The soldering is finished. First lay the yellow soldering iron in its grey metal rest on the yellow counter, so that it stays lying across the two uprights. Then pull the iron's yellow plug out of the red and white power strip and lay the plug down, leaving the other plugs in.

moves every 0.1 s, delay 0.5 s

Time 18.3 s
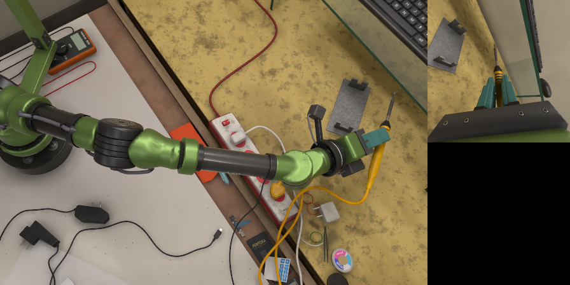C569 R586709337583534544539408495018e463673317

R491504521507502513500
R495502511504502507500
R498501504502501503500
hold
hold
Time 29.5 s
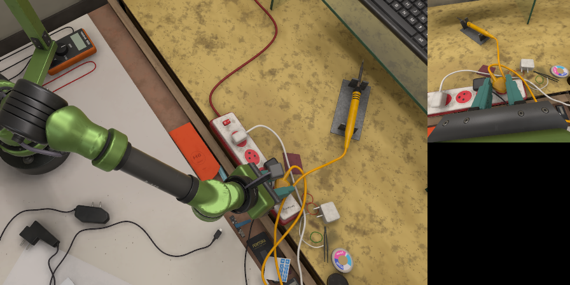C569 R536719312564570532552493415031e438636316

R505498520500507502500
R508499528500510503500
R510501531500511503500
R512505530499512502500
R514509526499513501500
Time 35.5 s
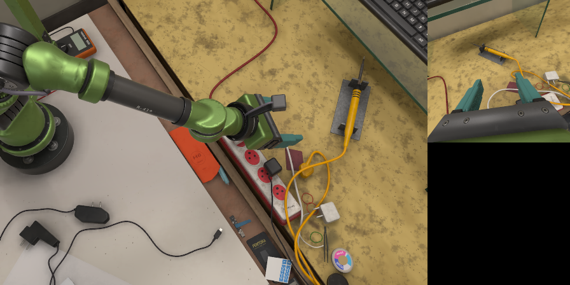C569 R538702339572565527535500406071e430626329

done
